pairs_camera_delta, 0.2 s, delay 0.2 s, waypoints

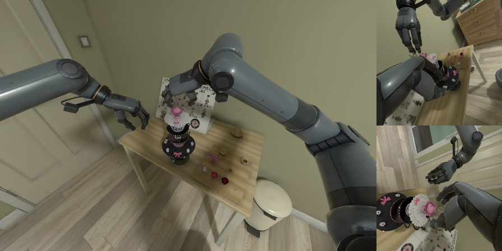R -28 -83 461, -6 35 93, -100 -4 -5, 54, tips 16 11 124, 27 82 125, 6 82 124, -13 40 67. L -192 3 475, 14 75 65, -97 23 -5, 21, tips 17 -28 123, 25 -66 124, 6 -66 124, -13 -40 67. Base. Head -6 39. Camera 1302, 0 -78 -62

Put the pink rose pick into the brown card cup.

R: position x=+71 y=-19 z=+11 rotation rx=-7.7 ry=+5.5 rz=+9.6 grip=+1 thumb thumb_x=+0 thumb_y=+0 thumb_z=+0 index index_x=+0 index_y=+0 index_z=+0 middle middle_x=+0 middle_y=+0 middle_z=+0 ring ring_x=+0 ring_y=+0 ring_z=+0 | L: position x=+83 y=+21 z=-39 rotation rx=-1.7 ry=-4.5 rz=-3.9 grip=+8 thumb thumb_x=+0 thumb_y=+4 thumb_z=+0 index index_x=+0 index_y=-3 index_z=+0 middle middle_x=+0 middle_y=-3 middle_z=+0 ring ring_x=+0 ring_y=+0 ring_z=+0 | base forward=+0 left=+0 turn_left=+0.0
